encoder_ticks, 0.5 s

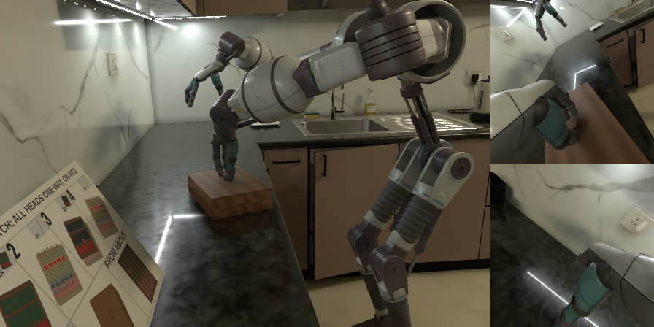R joints 74 65 -40 121 -124 82 -135, 676 -332 1066, 0 0 -100, 100 0 0, 119, tips 21 -14 152, 30 130 154, 6 130 154. L joints 116 53 -111 103 116 -38 -44, 668 143 906, -2 -5 -100, -22 97 -5, 30, tips 21 -33 153, 33 -83 154, 9 -83 154. Torso joints 470. Base. Camera 814 1361 1284, -16 -95 -28, -98 18 -4
2888,2792,1593,3424,637,2984,507,119,21,-14,152,30,130,154,6,130,154,3363,2650,786,3224,3366,1611,1549,30,21,-33,153,33,-83,154,9,-83,154,470,0,0,2048

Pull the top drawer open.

2888,2792,1593,3423,637,2984,507,119,21,-14,152,30,130,154,6,130,155,3424,2660,789,3245,3380,1570,1585,44,21,-26,153,33,-90,154,9,-90,154,471,0,0,2048
